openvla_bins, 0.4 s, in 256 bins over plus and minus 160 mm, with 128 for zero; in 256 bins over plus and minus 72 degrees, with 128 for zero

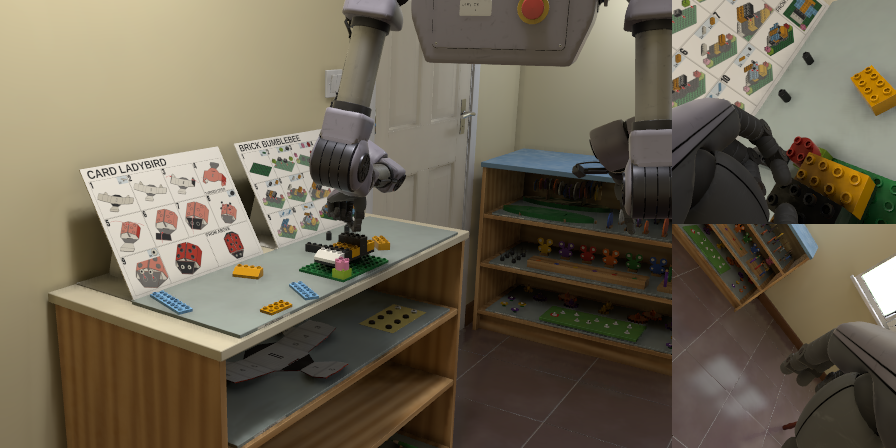R 649 -7 1603, 29 94 16, 56 -30 77, 96, tips 15 -12 123, 26 105 124, 5 106 125, -16 106 122, -40 102 103. L 38 17 1796, -1 97 26, 38 24 -89, 5, tips 15 -32 108, 22 -61 109, 5 -44 74, -11 -40 66, -27 -38 60. Base. Camera 1361, 1 -97 -25

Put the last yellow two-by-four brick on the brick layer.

128 128 128 128 128 128 255 128 128 128 128 128 128 128 128 128 128 128 128 128 128 128 135 121 139 128 136 130 42 128 135 129 129 122 128 128 128 128 128 128 128 128 128 128 128 128 128
